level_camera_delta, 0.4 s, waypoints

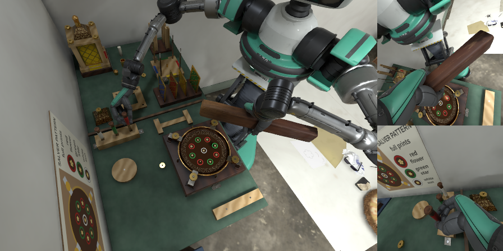R -200 693 408, 37 60 -71, -93 22 -30, 0, tips 12 35 125, 22 57 122, 4 41 109, -10 38 59, -21 38 55. L 240 515 277, -7 96 -29, -33 -29 -90, 0, tips 18 -53 119, 22 -62 124, 4 -55 123, -12 -55 120, -27 -65 109. Base. Camera 805, 7 86 50, 100 -8 0

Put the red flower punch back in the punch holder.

R500505499499500500500t502530487i499488495m500501503r500500500l500500501 L500499501500500500500t502485492i498514495m500500500r500500500l500502500 B500500500
